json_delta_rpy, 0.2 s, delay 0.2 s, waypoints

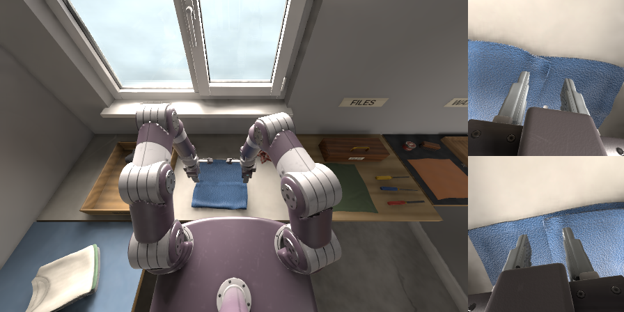R 413 -62 876, 0 0 -100, -100 0 0, 44. L 416 203 874, 1 0 -100, 100 -1 1, 44. Base. Head 0 55. Camera 14 1 1644, 57 0 -82, 0 -100 0

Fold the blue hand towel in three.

{"right": {"position": {"x": 120.9, "y": 3.6, "z": 7.7}, "rotation": {"roll": -0.1, "pitch": -0.6, "yaw": 0.0}}, "left": {"position": {"x": 123.4, "y": -1.9, "z": 7.6}, "rotation": {"roll": 0.0, "pitch": 0.4, "yaw": 0.0}}, "base": {"forward": -0.4, "left": 0.0, "turn_left": 0.0}}
